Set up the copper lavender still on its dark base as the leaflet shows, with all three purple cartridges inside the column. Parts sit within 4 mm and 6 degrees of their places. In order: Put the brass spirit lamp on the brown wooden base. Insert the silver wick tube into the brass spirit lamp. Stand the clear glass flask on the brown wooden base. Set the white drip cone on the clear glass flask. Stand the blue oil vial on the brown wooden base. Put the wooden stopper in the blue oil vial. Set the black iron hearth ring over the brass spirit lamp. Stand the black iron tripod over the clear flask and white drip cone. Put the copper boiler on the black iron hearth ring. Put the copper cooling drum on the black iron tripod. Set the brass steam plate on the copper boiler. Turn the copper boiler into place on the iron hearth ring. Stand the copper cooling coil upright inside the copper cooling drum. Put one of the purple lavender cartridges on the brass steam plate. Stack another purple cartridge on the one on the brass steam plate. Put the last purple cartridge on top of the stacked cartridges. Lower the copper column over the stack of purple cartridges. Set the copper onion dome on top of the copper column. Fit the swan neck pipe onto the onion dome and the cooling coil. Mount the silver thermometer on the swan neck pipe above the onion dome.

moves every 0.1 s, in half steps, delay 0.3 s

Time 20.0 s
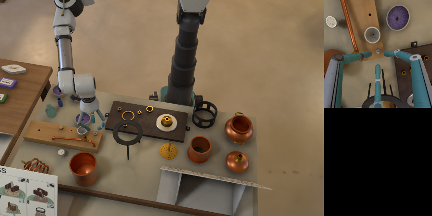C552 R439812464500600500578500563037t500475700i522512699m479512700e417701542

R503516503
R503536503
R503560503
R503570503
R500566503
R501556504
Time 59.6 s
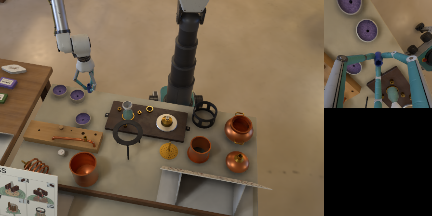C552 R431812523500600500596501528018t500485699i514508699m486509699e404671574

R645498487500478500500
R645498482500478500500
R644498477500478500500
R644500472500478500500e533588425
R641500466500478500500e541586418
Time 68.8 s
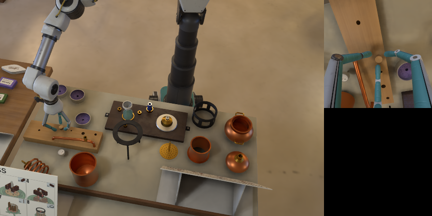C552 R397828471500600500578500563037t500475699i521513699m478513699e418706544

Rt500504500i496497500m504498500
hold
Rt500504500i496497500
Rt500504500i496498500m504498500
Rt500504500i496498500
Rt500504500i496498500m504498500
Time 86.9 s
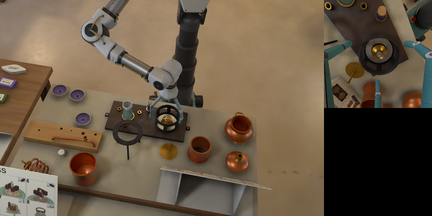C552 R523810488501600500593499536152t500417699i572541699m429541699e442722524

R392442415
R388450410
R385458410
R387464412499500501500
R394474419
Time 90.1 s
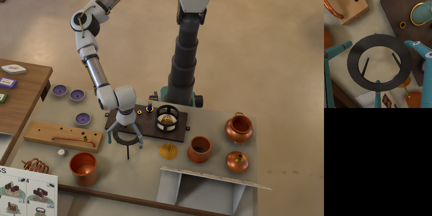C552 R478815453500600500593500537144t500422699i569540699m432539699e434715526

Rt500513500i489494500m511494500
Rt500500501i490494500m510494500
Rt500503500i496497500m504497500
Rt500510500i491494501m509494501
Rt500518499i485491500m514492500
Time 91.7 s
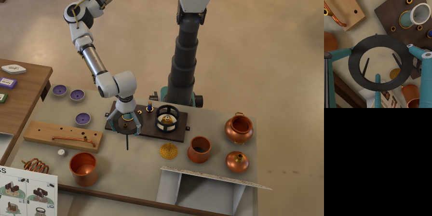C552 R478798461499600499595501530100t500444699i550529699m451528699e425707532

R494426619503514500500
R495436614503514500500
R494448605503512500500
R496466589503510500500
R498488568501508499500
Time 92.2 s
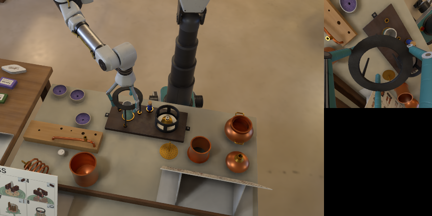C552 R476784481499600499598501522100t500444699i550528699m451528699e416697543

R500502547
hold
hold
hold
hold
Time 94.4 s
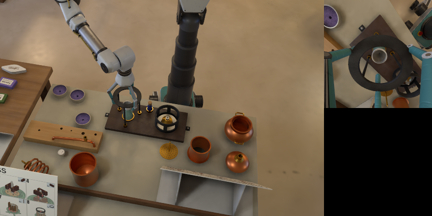C552 R474806497500600500599500517100t500444699i550528699m451528699e413699551

R501516501
R501514501
hold
hold
hold
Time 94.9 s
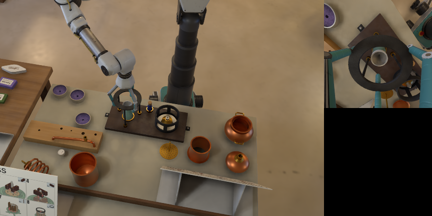C552 R474809497500600500599500517100t500444699i549529699m451528699e414701551

R503500503t500508500i489494501m511494501
Rt500503500i496498501m504498501
Rt500499500i500500501m500500501
Rt500499500i501500500m499500500
R501498501t500499500i501500500
Rt500499500i501501500m500501500
Rt500495500i503502500m497502500
Rt500489500i508505500m492505500
Rt500486500i513508500m486508500
Rt500485500i513508500m486508500
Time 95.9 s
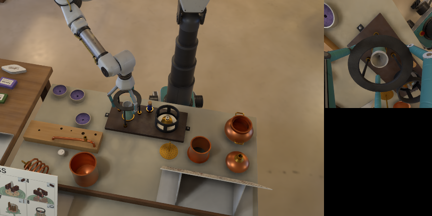C552 R474811497500600500599500517108t500441699i553530699m448530699e414701551

Rt500488500i510506500m490506500
hold
Ri502501500
hold
R503494503
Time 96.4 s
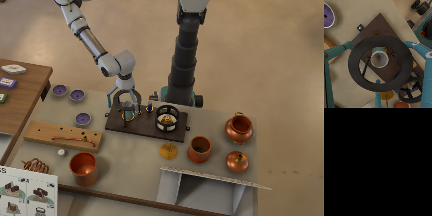C552 R474811497500600500599500517150t500418699i571541699m430541699e414701551

R503482503
R503466503
R501442501
R504422502t500504500i497498500m503498500
R517402501500492500500t500510500i492495500m507496500e487460504
R537392498500484500500t500513500i489494500m511494500e493468493
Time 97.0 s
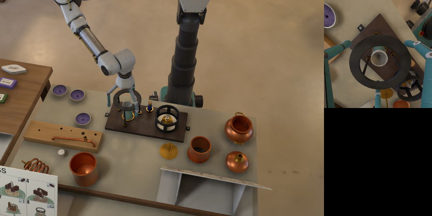C552 R474806497500600500599500517152t500417699i571541699m429541699e413700552

R571404494500474500500t500504501i495497501m505497501e510492466
R604426490500468500500t500509501i489494501m512493501
R631454487500464500500t500501500i499500500m500499500
R642474484501462501500t500505500i494497500m505497500
R646490483501462501500t500498499i503501499m497502499
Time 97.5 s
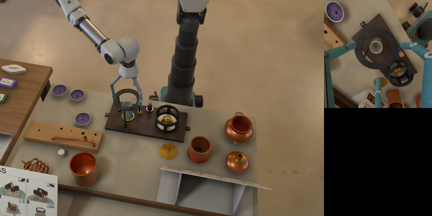C552 R481790496500600499597500526129t500429700i561536700m439535700e412695550

R648500485500462500500t500499500
R649508486500462500500
R649512486499462501500i501501500
R649516486499462501500e613548413
R648518485500462500500
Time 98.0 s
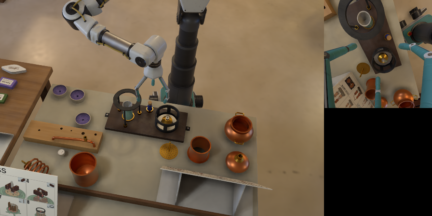C552 R508786492500600500587500550123t500432700i559534699m441534699e426708531

R648520485500462500500
R646522486500462500500
R646524486499462499500
R646526486499462499500
R646526486499462499500
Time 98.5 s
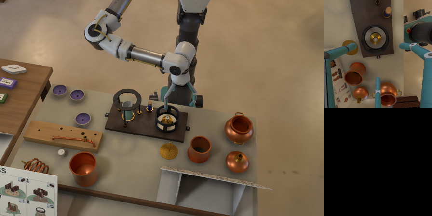C552 R537790489500600501571500570124t500432700i559534699m441534699e450718513

R648526485499462499500
R646526486499462499500
R646526486499462499500
R646526486497462500500
R645526485497462500500
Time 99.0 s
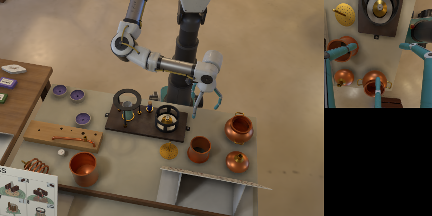C552 R566796485500600501550499586124t500432700i559534699m441534699e476723503

R645526485497462500500
R640526486499464499500
R629522488499466499500
R614520489499470499500
R592516493499476499500
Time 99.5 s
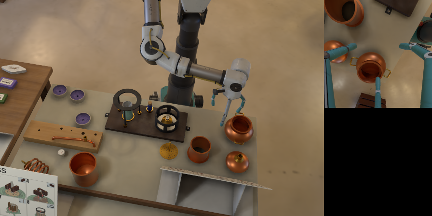C552 R594801482499600501526500597124t500432700i559534699m441534699e505723499

R572512495499482499500
R547506497499488499500
hold
hold
hold
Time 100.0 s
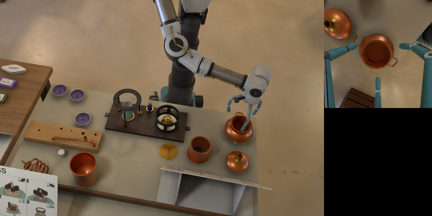C552 R614805479499600501509499600124t500432700i559534699m441534699e528720502

hold
R500516503
R497534503
R497554503499498499500
R498564504
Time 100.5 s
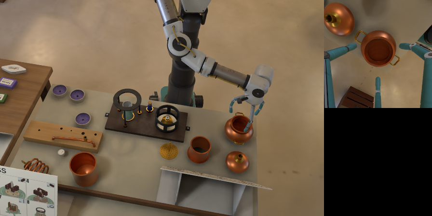C552 R616806479500600500506500600124t500432700i559534699m441534699e531719503

R500560503
R500550503
R500532503
R501516501
R500506500
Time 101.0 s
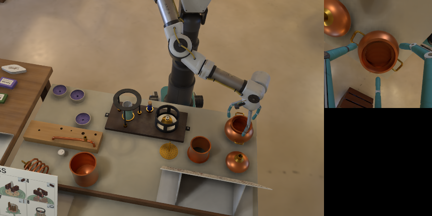C552 R616816479500600500506500600124t500432700i559534699m441534699e532723505

hold
hold
hold
Rt500502500i497498500m503498500
Rt500504500i495497500m505497500
Rt500504500i495497500m505497500
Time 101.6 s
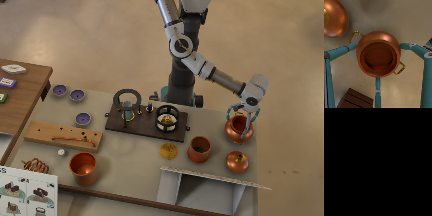C552 R616820479500600500506500600124t500432700i559534699m441534699e533724506

Rt500504500i495497500m505497500
Rt500504500i495497500m505497500
Rt500504500i495497500m505497500
Rt500504500i495497500m505497500
Rt500505500i495497500m505497500
Rt500505500i499500500m501500500
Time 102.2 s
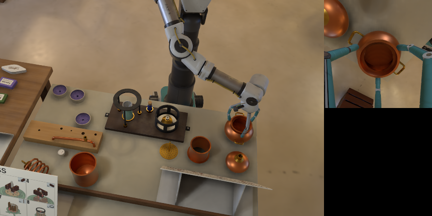C552 R616820479500600500506500600106t500438700i551529699m449529699e533724506

Rt500505500
Rt500505500
Rt500505500
Rt500506499i491494500m509494500
Rt500518498i475485498m525485498
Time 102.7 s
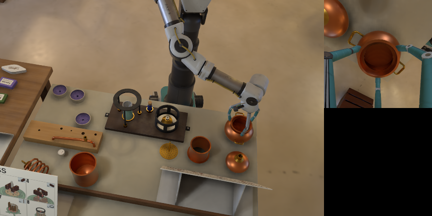C552 R616820479500600500506500600099t500447700i550529699m451529699e533724506

Rt500529496i461477493m540477493
Rt500532495i458476491m542476491
R501496504i458477491
R501484504499502501500m542476491
R500470503499504501500t500530495
R494448503499510501500i458476491
R483430502500516500500
R459414506500526500500
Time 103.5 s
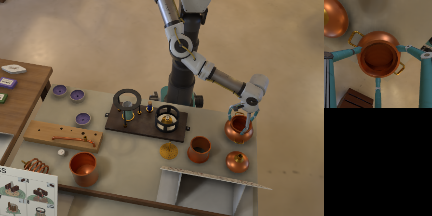C552 R616818479500600500506500600094t500450699i548528699m453528699e533724506

R432408509500532500500
R403412511500538500500
R382420515500540500500
R367432516501544501500i457477491
R359442517501544501500e359508496
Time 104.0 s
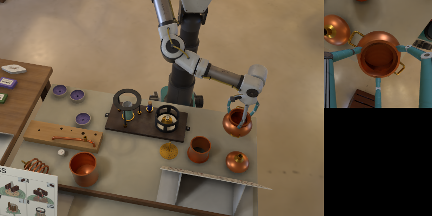C552 R609805480500600499521501598094t500450699i548528699m453528699e524721502

R354454517501544501500e358510507
R352462518501544501500m542477491e357508517
R351468520501546501500e356502523
R352470518501546501500
R352472518501546501500
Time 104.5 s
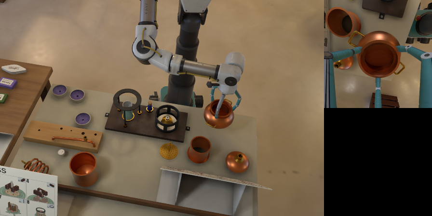C552 R583794483501600499548501588094t500450699i547528699m452528699e497722498

R352474518501544501500
R355474518501544501500
R361476518501542501500
R374476517501538501500
R388478515501534501500
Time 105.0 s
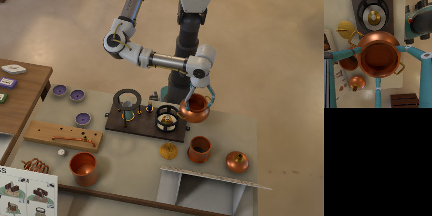C552 R553789486501600499573500569094t500450698i547528699m452528699e468722505

R409482511501528501500
R432484509500522503500t500528496i457477491m543478491
R457488507
hold
R493494504500502500500
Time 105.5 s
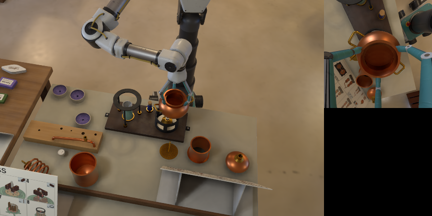C552 R529785488500600500587500549094t500450698i548528699m453528699e446718516

hold
R501494501i456478491
hold
hold
hold
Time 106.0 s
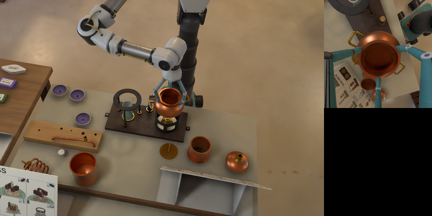C552 R525785489500600500589500545094t500450699i548528699m453529699e442716519

R501512501
R500530500500498497500
R500546500
R499550499502498496500
R500544500
R501534501
R501524501
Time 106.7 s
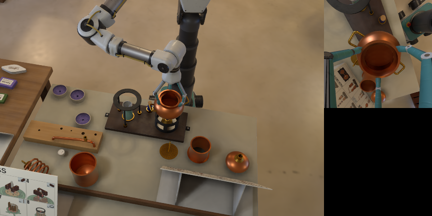C552 R525789489501600500589500546094t500450699i547529699m453528699e441718520

R503518503i456479490m543479490
R503514503
R503512503
R501508501
R501502501
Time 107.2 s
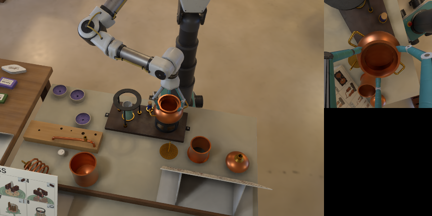C552 R525797488502600501589498546094t500450699i547529699m453529699e441720522

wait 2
R501500501t500514499i478489498m522489498
Rt500499500i500500501m500500501
Ri501500500m499500500
Rt500499500i501500500m499500500
Rt500498500i501501500m499501500
Rt500497500i501501500m498501500
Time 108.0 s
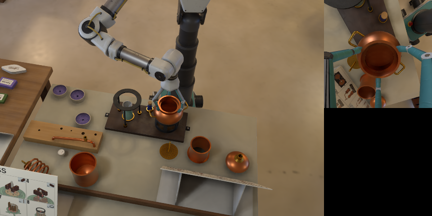C552 R525799488502600500589498546099t500449698i550530700m450530700e442721522

Rt500489501i507503500m493503500
Rt500485501i511505500m490505500
Ri507503500m493503500
Rt500496500i502500500m498501500
R501490501i499499500m501499500
R501476501
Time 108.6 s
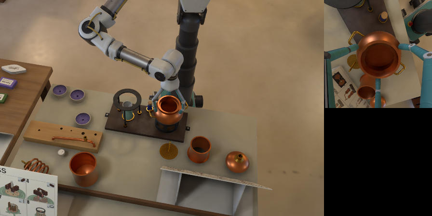C552 R525799488502600500589498546121t500434700i559535700m442534700e442721522

R501456501
R503436503e489472488
R503428503t500495500i504502500m496502500
R503430503
R503446503
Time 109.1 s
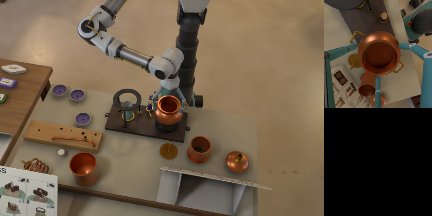C552 R525794488502600500589498546122t500433700i559534700m442534700e441719522

R503466503
hold
R501492501
hold
hold
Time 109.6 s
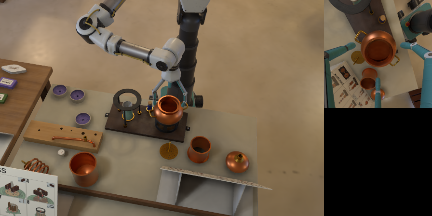C552 R525784488502600500589498546131t500428700i562536700m438536700e440715519

hold
B499497501
B497490505
B495479511
B493467517
B490456522
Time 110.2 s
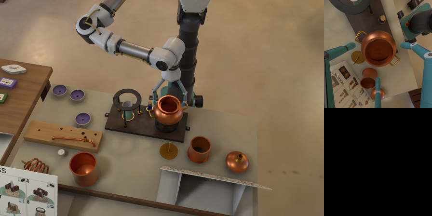C552 R525784488502600500589498546131t500428700i562536700m438536700e440715519

B488448527
B487442530
B486439532
B486438533
B486438532
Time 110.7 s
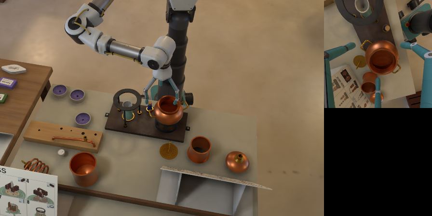C552 R513784490502600501585498552131t500428700i562536700m438536700e425715516

B486440531
B487444529
B489451526
B491459521
B493469516
